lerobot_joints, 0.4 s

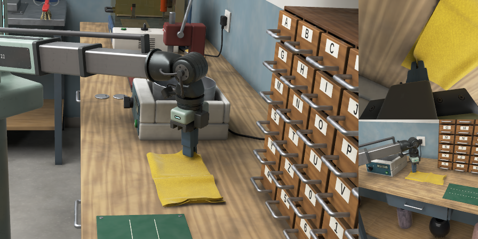R joints -2 97 142 186 6 -97 5, 872 48 24, 0 10 -99, -5 -99 -10, 3. Camera 1642 -1113 595, -54 77 -33, 81 59 6
{"j1.pos": -1.8, "j2.pos": 97.0, "j3.pos": 142.1, "j4.pos": 186.3, "j5.pos": 5.9, "j6.pos": -96.7, "j7.pos": 5.3, "grip.pos": 3}

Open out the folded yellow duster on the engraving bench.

{"j1.pos": 1.4, "j2.pos": 101.9, "j3.pos": 125.0, "j4.pos": 168.1, "j5.pos": 6.0, "j6.pos": -101.8, "j7.pos": 29.5, "grip.pos": 6}
